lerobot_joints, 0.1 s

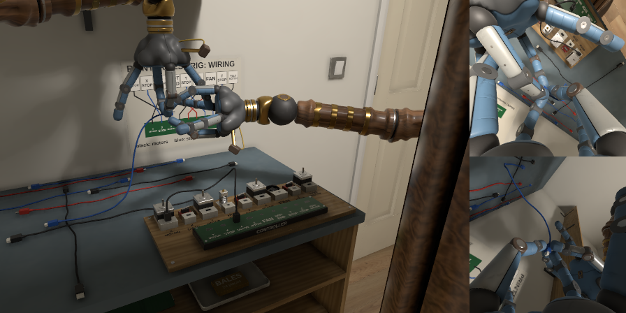R joints 58 37 -103 106 111 -20 -74, 625 133 237, 33 94 -1, 0 1 100, 15, tips 0 -17 179, 146 0 158, 0 18 179, -143 0 161. L joints 44 74 -86 111 76 -99 65, 629 153 249, 0 0 -100, -100 1 0, 6, tips 0 13 178, 117 0 177, 0 -13 178, -116 0 177. Torso joints 484. Base. Camera -176 386 451, 82 -44 -37, -47 -88 1
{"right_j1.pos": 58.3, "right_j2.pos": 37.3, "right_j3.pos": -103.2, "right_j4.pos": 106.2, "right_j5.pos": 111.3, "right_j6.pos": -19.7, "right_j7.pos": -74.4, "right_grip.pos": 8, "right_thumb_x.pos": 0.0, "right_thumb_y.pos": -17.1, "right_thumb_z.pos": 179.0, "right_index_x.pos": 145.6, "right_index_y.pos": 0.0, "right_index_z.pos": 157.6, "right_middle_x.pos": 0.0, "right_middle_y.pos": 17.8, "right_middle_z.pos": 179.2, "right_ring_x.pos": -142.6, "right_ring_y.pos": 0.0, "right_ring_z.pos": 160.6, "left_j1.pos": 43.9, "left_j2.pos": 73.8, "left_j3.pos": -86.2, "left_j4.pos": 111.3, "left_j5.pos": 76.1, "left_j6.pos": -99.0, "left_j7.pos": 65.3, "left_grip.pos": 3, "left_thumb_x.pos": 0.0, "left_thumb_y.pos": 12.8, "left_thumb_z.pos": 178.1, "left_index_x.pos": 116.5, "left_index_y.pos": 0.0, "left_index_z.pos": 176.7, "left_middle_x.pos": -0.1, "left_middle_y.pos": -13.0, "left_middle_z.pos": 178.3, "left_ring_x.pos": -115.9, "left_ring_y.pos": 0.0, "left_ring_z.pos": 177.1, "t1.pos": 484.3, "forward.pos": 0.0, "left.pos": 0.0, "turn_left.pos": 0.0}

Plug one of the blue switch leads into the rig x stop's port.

{"right_j1.pos": 58.3, "right_j2.pos": 37.3, "right_j3.pos": -103.2, "right_j4.pos": 106.2, "right_j5.pos": 111.3, "right_j6.pos": -19.7, "right_j7.pos": -74.4, "right_grip.pos": 3, "right_thumb_x.pos": 0.0, "right_thumb_y.pos": -12.2, "right_thumb_z.pos": 179.0, "right_index_x.pos": 145.8, "right_index_y.pos": 0.0, "right_index_z.pos": 157.4, "right_middle_x.pos": 0.0, "right_middle_y.pos": 11.9, "right_middle_z.pos": 179.3, "right_ring_x.pos": -146.1, "right_ring_y.pos": 0.0, "right_ring_z.pos": 157.4, "left_j1.pos": 43.9, "left_j2.pos": 73.8, "left_j3.pos": -86.2, "left_j4.pos": 111.3, "left_j5.pos": 76.1, "left_j6.pos": -99.0, "left_j7.pos": 65.3, "left_grip.pos": 0, "left_thumb_x.pos": 0.0, "left_thumb_y.pos": 3.3, "left_thumb_z.pos": 172.5, "left_index_x.pos": 116.6, "left_index_y.pos": 0.0, "left_index_z.pos": 176.6, "left_middle_x.pos": -0.1, "left_middle_y.pos": 0.7, "left_middle_z.pos": 170.1, "left_ring_x.pos": -116.2, "left_ring_y.pos": 0.0, "left_ring_z.pos": 176.7, "t1.pos": 484.3, "forward.pos": 0.0, "left.pos": 0.1, "turn_left.pos": 0.0}
